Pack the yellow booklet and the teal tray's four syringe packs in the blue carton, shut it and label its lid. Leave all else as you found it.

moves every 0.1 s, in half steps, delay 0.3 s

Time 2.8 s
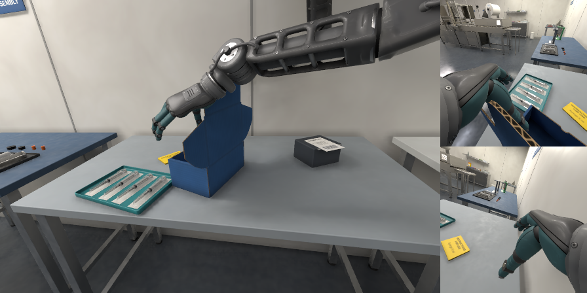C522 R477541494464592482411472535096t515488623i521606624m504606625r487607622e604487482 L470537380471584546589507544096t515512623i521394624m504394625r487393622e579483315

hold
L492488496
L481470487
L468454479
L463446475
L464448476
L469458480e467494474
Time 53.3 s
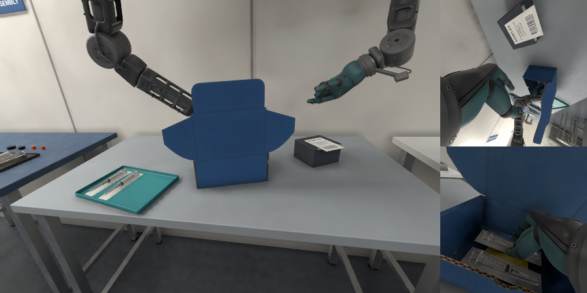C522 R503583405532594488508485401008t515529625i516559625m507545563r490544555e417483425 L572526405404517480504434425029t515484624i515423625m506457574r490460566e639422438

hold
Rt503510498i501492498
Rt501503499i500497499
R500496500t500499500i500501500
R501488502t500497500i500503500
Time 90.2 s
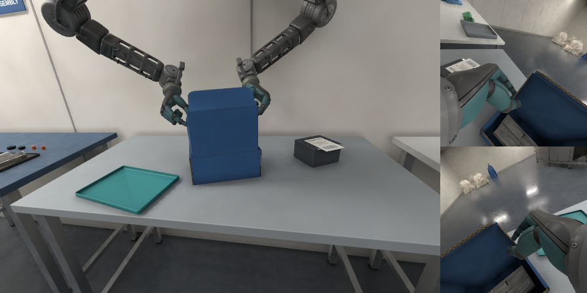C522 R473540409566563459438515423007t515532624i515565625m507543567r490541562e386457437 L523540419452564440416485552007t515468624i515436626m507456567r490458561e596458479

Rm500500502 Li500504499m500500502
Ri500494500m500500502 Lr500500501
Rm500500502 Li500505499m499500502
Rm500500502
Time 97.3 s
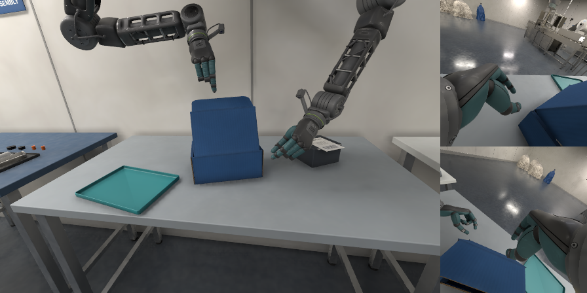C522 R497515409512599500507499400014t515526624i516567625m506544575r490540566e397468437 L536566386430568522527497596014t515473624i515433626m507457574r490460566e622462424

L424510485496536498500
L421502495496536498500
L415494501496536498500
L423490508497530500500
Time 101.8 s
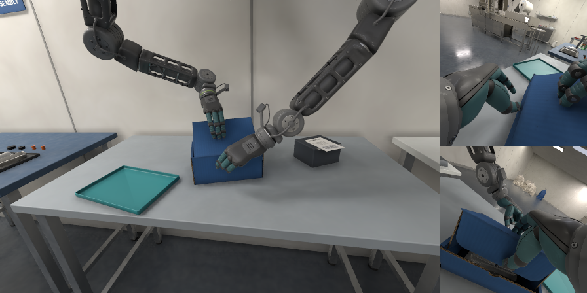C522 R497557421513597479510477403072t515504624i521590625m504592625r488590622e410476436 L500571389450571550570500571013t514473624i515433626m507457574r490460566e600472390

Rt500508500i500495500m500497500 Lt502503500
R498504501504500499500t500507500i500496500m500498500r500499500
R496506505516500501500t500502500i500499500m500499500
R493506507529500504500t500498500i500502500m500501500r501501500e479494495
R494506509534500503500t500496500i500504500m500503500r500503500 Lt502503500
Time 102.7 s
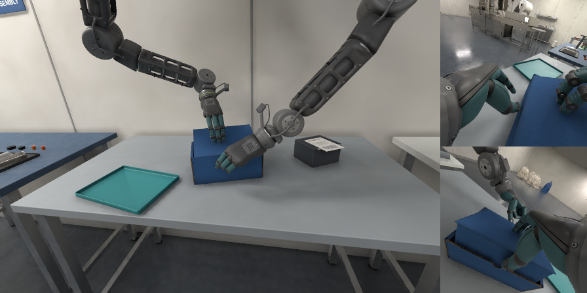C522 R497559423511599495510494401079t514501624i521593625m505596624r488593621e407474435 L500571389450571549570500571014t515474624i515433626m507457574r490460566e600472390

R500506507513500501500i500502500m498508501
R497506507511500502500
R496506505510500500500t501500500m499503500
R498506504m499501500
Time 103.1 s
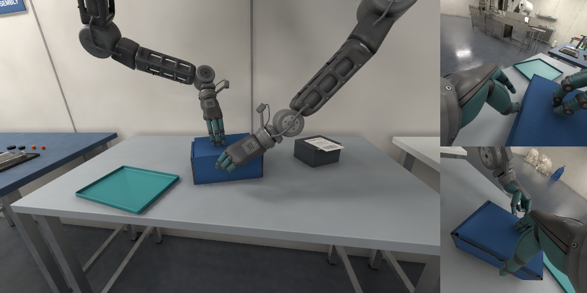C522 R496560426510599508510507401096t514490623i521604625m504608625r488604621e406474436 L500571389450571549570500571013t515473624i515433626m507457574r490460566e600472390

Rm499499500
Rm499497500 Lt501504501
Rm499496500
Rm499495501
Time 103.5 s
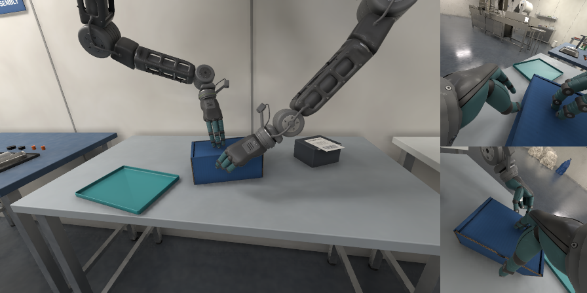C522 R496561427510599512510511401096t515490623i521604625m504612625r488605621e406474436 L500571389450571549570500571013t515473624i515433626m507457574r490460566e600472390

Rm499495501
R500498503t500509501i500494501m500490501r500494500 L500498497t500508500i499495500
R497480502i500493501m500484501r500488500 L509490481t500511500i499493500
R494460499t500508501i500494500 L522482465498498501500t500510499i500494500
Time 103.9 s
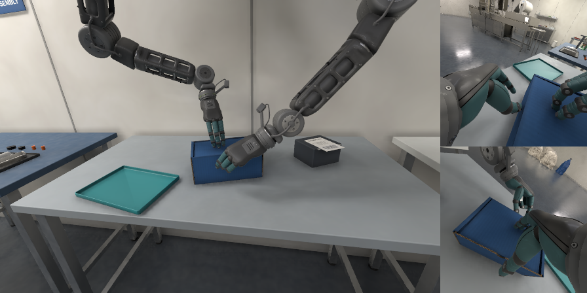C522 R496561427510599512510511401096t515490623i521604625m504610625r488605621e406474436 L500571389450571550570500571015t516475625i515433626m507457574r490460566e600472390

R479460488501500494500t500505500i500496500m500495500r499495500 L543488460488490504500t500502499
R462470480498500490500i500496500m500496500r500498500 L561500469481482504500t499497500
R450480477495502486500t500504500i500499500m500499499r500499500 L573504485480474499500
R447486474494502485500t500515501i500492501m500495500r500499500 L578500489483470497500
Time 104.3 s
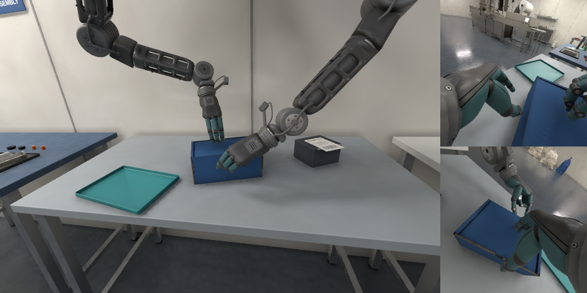C522 R495556426510599513510512401082t515499624i521597626m504595626r488594621e401471436 L503569383449572547569502572028t516485625i515426626m507457574r490460566e604469391

R446490472494500485500t499500500i500498500m500499500 L583496496490466492500
R446492472494500487500 L580494500494466487500
R446492472494502487500t500492499 L579492505499468484500
R448490471492502486500 L582490509500468483500
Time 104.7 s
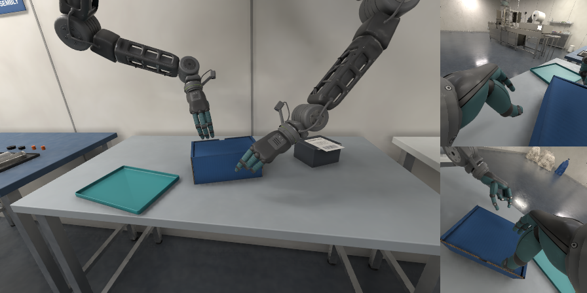C522 R485552421521597510511508401069t515508625i521591626m504592625r488593621e387465429 L519569379443577527554511583025t515481625i515426626m507457574r490460566e615469414

R452492473495500486500 L585490509505472479500
R458494478496500488500 L587490512510476476500
R475496486 L587488510513480474500
L584490515515484472500
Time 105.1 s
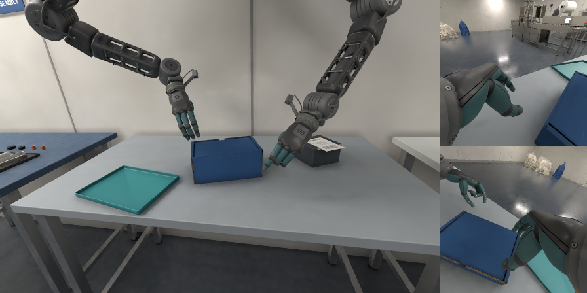C522 R474550414531595505510502401075t515501624i521592626m504592625r488593621e377458421 L537567380448584513534506594025t515481625i515426626m507457574r490460566e620463436

L581490514519490472500
L574492514523492474500
L569492511524494476500
R500500500 L562496512528498478500
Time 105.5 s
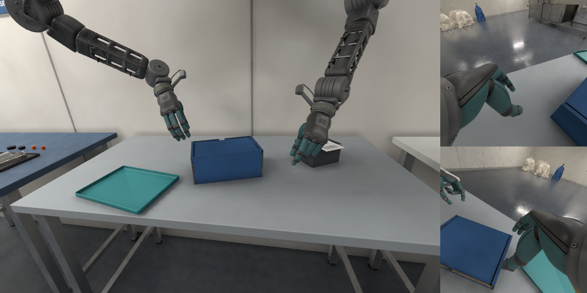C522 R469549412535594504510500401076t515501624i521592626m504592625r488593621e375456418 L556565384464592517521490597025t515481625i515426626m507457574r490460566e623455446

L557498511529498479500
L554498511531498481500
L551500513532496483500
L549502510533496484500
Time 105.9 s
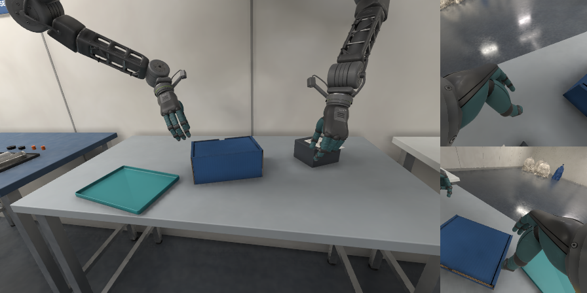C522 R469549412534594504510500401076t515501624i521592626m504592625r488593621e375456418 L571564387479592534514468594025t515481625i515426626m507457574r490460566e629449442

L543504509534494489500
L539504510535492490500
L537504508533490491500
L535506507534490493500
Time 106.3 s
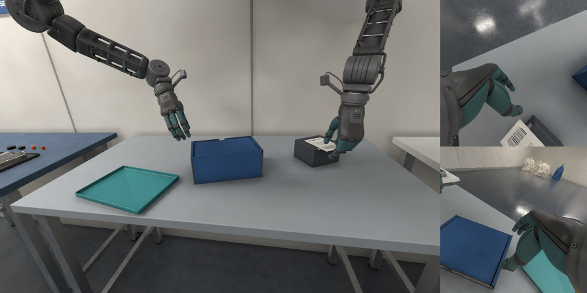C522 R469549412534594504510500401076t515501624i521592626m504592625r488593621e375456418 L583563391489583555506445584025t515481625i515426626m507457574r490460566e630449437

L532508507534488496500
L529508507532486497500
L527508508532486497500
L523508506530484498500
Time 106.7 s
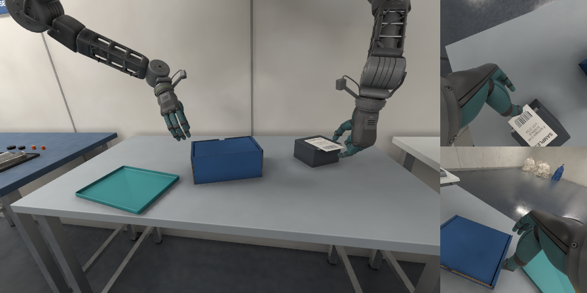C522 R469549412534594504510500401076t515501624i521592626m504592625r488593621e375456418 L590564393487567573497426567025t515481625i515426626m507457574r490460566e628453432

L518506505526486502500
L515504504518490502500
L508502501510494500500
hold
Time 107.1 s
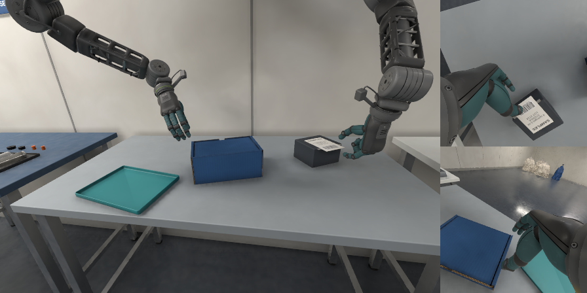C522 R469549412534594504510500401076t515501624i521592626m504592625r488593621e375456418 L595565395478548585489412547025t515481625i515426626m507457574r490460566e625458428

hold
Rt500507500i500495500m500494500r500494500 L497510517t500494500i500506500
Rt500514500i500489500m500488500r500488500 L494520533500498500500
Rm500488500r500488500 L493522539t500494500i500506500
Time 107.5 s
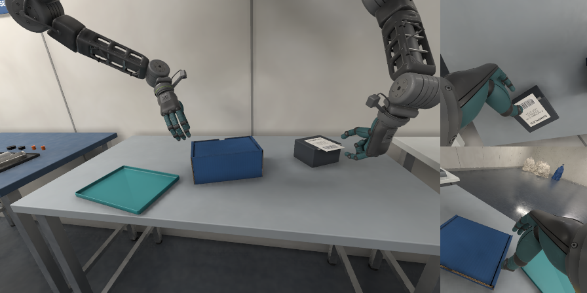C522 R469549412534594504510500401076t515501624i521592626m504592625r488593621e375456418 L597565396475542587488409541025t515481625i515426626m507457574r490460566e624459426

Rt500512500i500490500m500488500r500488500 L493518535t500494500i500507500
Rt500510500i500489500m500488500r500488500 L492516530t500494500i500506500
Rt500509500i500488500m500488500r500488500 L492516527t500494500i500507500
Rt500509500i500494500m500495500r500495500 L494510516t500494500i500507500
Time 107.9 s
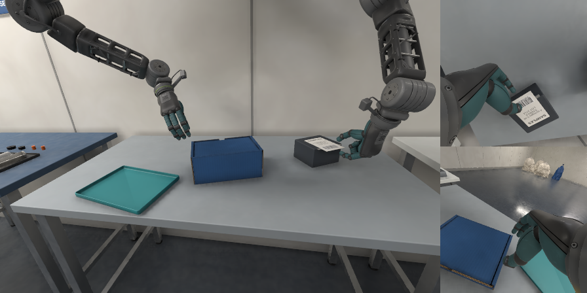C522 R469549412534594504510500401053t515513624i521582626m504581625r488582622e375456418 L596568402474542587488409540016t515475625i515432626m507457574r490460566e624460429

Rt500502500i500494500m500496500r500496500 Lt500494500i501507500
Rt500502500r500498500 L500500500t500494500i501507500
Lt500494499i501507499
Rt500506499i500496499m500497499 Lt500494499i501506499
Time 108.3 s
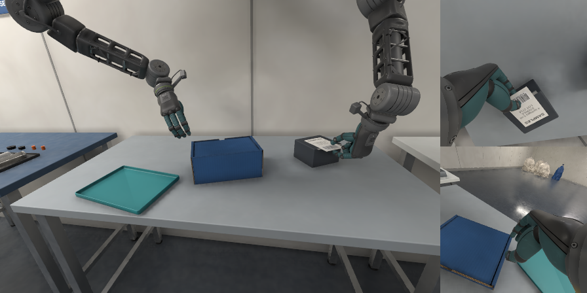C522 R469549412534594504510500401031t515524624i521571626m504569626r488570622e375456418 L594571407474542587488409541005t515468625i515440626m507457574r490460566e623460431

Rt500502500i500498500m500499500 Lt500494499
Ri500501500 Lt500496500
Ri500502500m500501500 Lt500496498i500505498
Lt501491496i502510496m500500498r500500497
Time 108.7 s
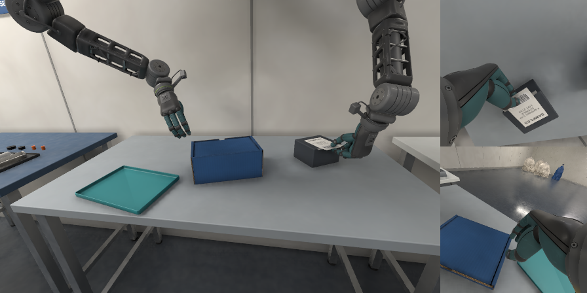C522 R469549412534594504510500401025t515527624i521566625m504567625r488568622e375456418 L594571407474542587488409541000t515462624i517448626m507457574r490460566e623460431

Lt502487494i503515494m500500497
Li502513495m500500497
L500498497m500500497r500500497
L502488489m500500497
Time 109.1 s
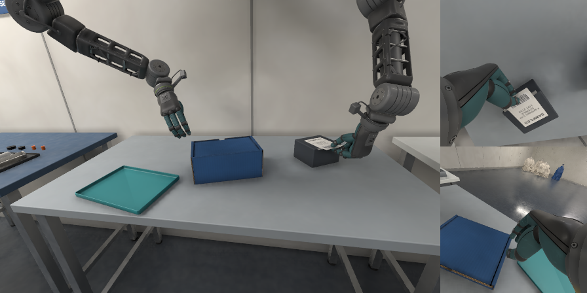C522 R469549412534594504510500401026t515526624i521567625m504567625r488568622e375456418 L594571407474542587488409541000t515461624i517449625m507457573r490459565e623460431

L508476480m500500497r500500497
L510468469m500500497r500499497
L510462469500498500500m500500497
L509454467m500500497r500499497
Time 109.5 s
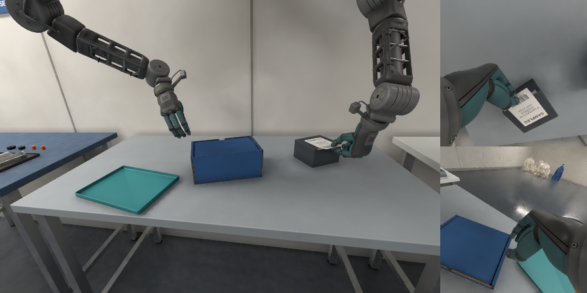C522 R469549412534594504510500401026t515526624i521568625m504567625r488568622e375456418 L594569406474542587488409541000t515460623i517450625m507457569r490459561e624459431

L509446464500494500500
L500444476500482500500m500499498r500499498
L485448493500470500500
L469454507501464502500
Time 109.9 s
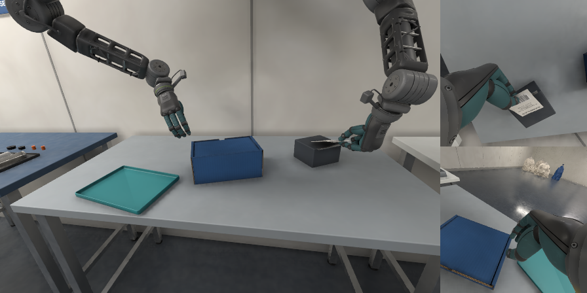C522 R469549412534594504510500401026t515526624i521568625m504567625r488568622e375456418 L596560399473543586487410541000t515460623i517450625m507457565r490458558e627454430

L452460512501462502500m500499499r500499499
L437468515500462500500
L425472518500462500500
L416476523501462502500
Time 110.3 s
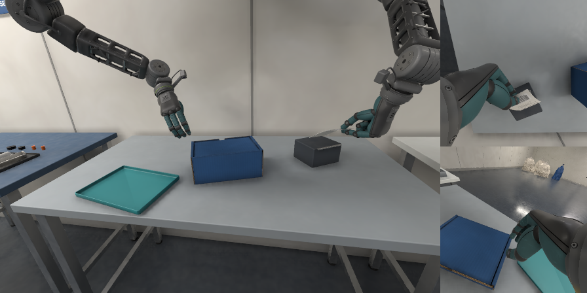C522 R469549412534594504510500401026t515526624i521568625m504567625r488568622e375456418 L591549397454543578479410537000t515460623i517450625m507456564r490457557e632446434

L410478524501462502500
L402482525500462500500
L398486525500460500500
L396490526500460500500
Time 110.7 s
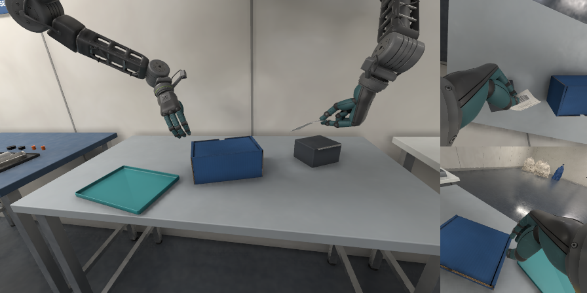C522 R469549412534594504510500401026t515526624i521568625m504567625r488568622e375456418 L574544401434543562469410529000t515460623i517450625m507455563r489457556e633441439

L395494527500462500500
L395496527500462500500
L395500527501462502500
L400502528500462500500
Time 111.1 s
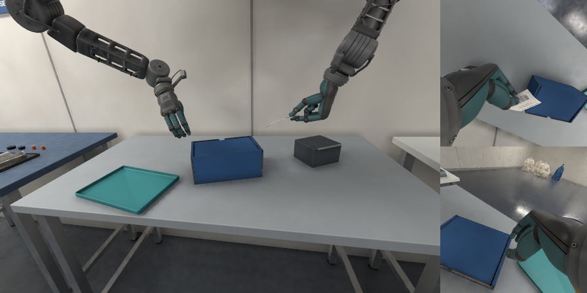C522 R469549412534594504510500401026t515526624i521568625m504567625r488568622e375456418 L551541405420543541462410519000t515460623i517450625m507455563r489457556e631444444

L402504527500460500500e453546548
L409508527500460500500
L415510525500462500500
L433510523500468500500
